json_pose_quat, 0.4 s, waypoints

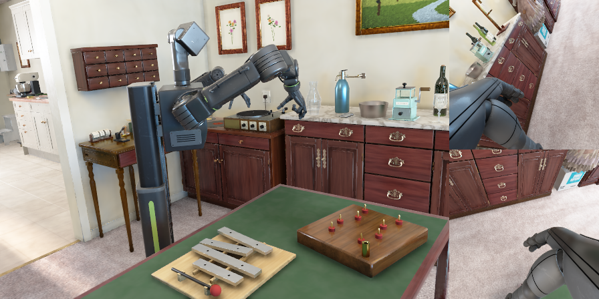R 483 54 300, -39 43 -81, 90 0 -44, 81, tips 13 -11 103, 20 89 104, 5 90 105, -8 34 56, -18 33 50. L 320 455 281, 0 0 -100, -100 0 0, 81, tips 13 10 103, 18 -89 104, 3 -90 105, -11 -90 102, -24 -88 86. Base. Camera 87 -1487 568, 7 96 -25, 99 -9 -7
{"right": {"position": [0.483, 0.054, 0.300], "rotation": [0.305, -0.708, -0.637, 0.003], "gripper": 0.081, "thumb": [0.013, -0.011, 0.103], "index": [0.020, 0.089, 0.104], "middle": [0.005, 0.090, 0.105], "ring": [-0.008, 0.034, 0.056], "little": [-0.018, 0.033, 0.050]}, "left": {"position": [0.320, 0.455, 0.281], "rotation": [0.002, 0.707, -0.707, 0.000], "gripper": 0.081, "thumb": [0.013, 0.010, 0.103], "index": [0.018, -0.089, 0.104], "middle": [0.003, -0.090, 0.105], "ring": [-0.011, -0.090, 0.102], "little": [-0.024, -0.088, 0.086]}, "base": [0.000, 0.000, 0.000]}

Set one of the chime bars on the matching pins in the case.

{"right": {"position": [0.468, 0.041, 0.342], "rotation": [0.696, -0.632, -0.337, -0.053], "thumb": [0.013, -0.010, 0.103], "little": [-0.017, 0.033, 0.050]}, "left": {"rotation": [0.001, 0.707, -0.707, 0.000]}}
